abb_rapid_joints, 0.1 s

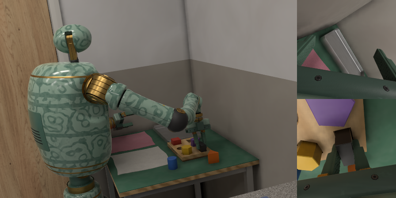R joints 59 37 -60 87 100 -132 18, 501 -289 42, -8 -24 -97, 94 -33 1, 23. L joints -19 5 -2 123 29 -11 27, 450 221 104, 99 -14 -5, -7 -70 71, 110. Torso joints 322. Base. Camera -538 -1502 656, 53 82 -22, 82 -56 -12
T_ROB_R: MoveAbsJ [58.8,37.0,-60.0,86.9,100.2,-131.8,17.6], vmax, fine, tool0;
T_ROB_R: g_MoveTo 23.0;
T_ROB_L: MoveAbsJ [-18.8,5.5,-1.7,123.1,28.6,-11.4,26.8], vmax, fine, tool0;
T_ROB_L: g_MoveTo 110.0;
Set_torso [322.5];
Set_base [0.0,0.0,0.0];

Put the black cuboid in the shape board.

T_ROB_R: MoveAbsJ [58.8,37.1,-60.1,87.0,100.2,-131.8,17.7], vmax, fine, tool0;
T_ROB_R: g_MoveTo 50.0;
